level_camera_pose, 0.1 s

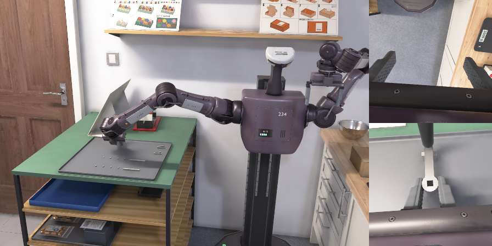R -338 741 1810, 10 71 70, 99 -2 -13, 23. L 565 395 1425, 0 100 0, 99 0 -11, 110. Base. Camera 779, 1 33 95, 100 -2 0
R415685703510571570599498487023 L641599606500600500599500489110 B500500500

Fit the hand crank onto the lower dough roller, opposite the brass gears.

R419677705510570570599486500000
